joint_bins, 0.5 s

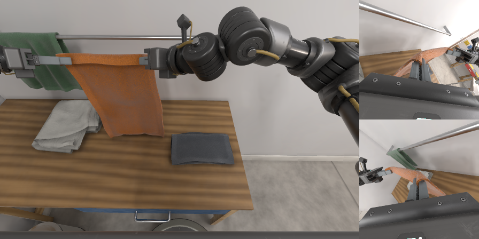R joints 87 17 -73 115 -49 -37 142, 550 102 1249, 55 74 -38, 61 -67 -43, 3. L joints 63 76 -46 113 -43 19 111, 551 330 1248, 54 -75 -39, -61 -67 42, 3. Torso joints 830. Base. Head 0 52. Camera 125 1 1519, 61 0 -79, 0 -100 0

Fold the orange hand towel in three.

113 126 116 157 129 94 137 5 91 158 117 158 176 121 123 6 128 128 128 128 128 128
